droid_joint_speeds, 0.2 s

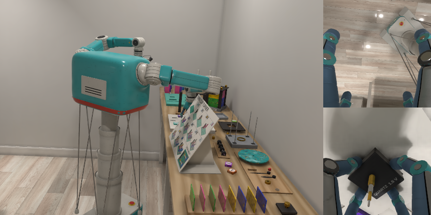R joints 58 66 -73 109 -103 74 110, 417 -302 34, 1 0 -100, -60 80 0, 54, tips 0 -37 122, 33 0 123, 0 30 123, -31 0 123. L joints 96 47 -67 112 -75 95 -8, 379 108 277, 1 0 -100, -5 -100 0, 126, tips 0 73 123, 73 0 123, 0 -73 123, -73 0 123. Torso joints 470. Base. Camera -1225 -1188 665, 79 53 -29, 57 -82 6

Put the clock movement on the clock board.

[0.00, 0.00, 0.00, 0.00, 0.00, 0.00, 0.00, 0.55, 0.000, -0.016, 0.000, 0.041, -0.005, 0.005, 0.000, 0.042, 0.006, -0.043, -0.005, 0.006, 0.00, 0.00, 0.00, 0.00, 0.00, 0.00, 0.00, 0.00, 0.000, 0.000, 0.000, 0.000, 0.000, 0.000, 0.000, 0.000, 0.000, 0.000, 0.000, 0.000, 0.000, 0.000, 0.000, 0.00]
